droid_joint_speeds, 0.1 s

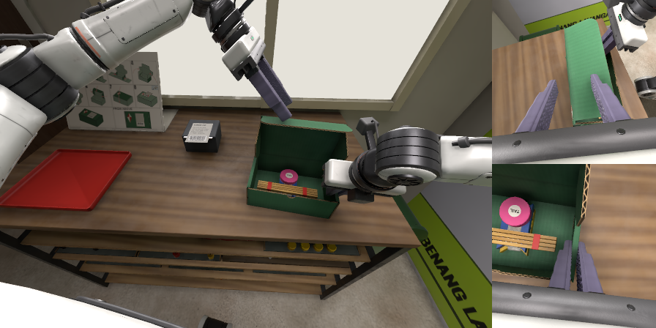R joints 104 39 -109 121 67 -71 85, 485 -136 66, 45 2 -89, 4 -100 0, 9. L joints 97 29 -76 73 118 -78 -42, 551 25 252, 3 -65 -76, -100 -4 0, 56. Torso joints 268. Base. Camera 148 19 459, 69 17 -71, 24 -97 0

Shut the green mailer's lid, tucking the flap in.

[0.00, 0.00, 0.00, 0.00, 0.00, 0.00, 0.00, 1.00, -0.18, 0.26, -0.02, 0.59, -0.19, 0.31, 0.12, 0.63, 0.000, 0.000, 0.000, 0.00]
